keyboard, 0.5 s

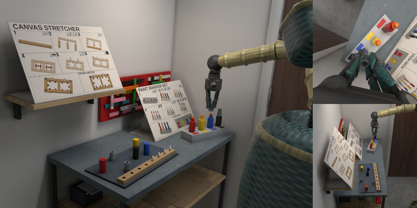R 325 386 1528, 1 100 -1, -88 1 47, 17. Base. Camera 1368, 1 25 97, 100 -5 0

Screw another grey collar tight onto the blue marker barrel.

> d5 f13 w9 x17
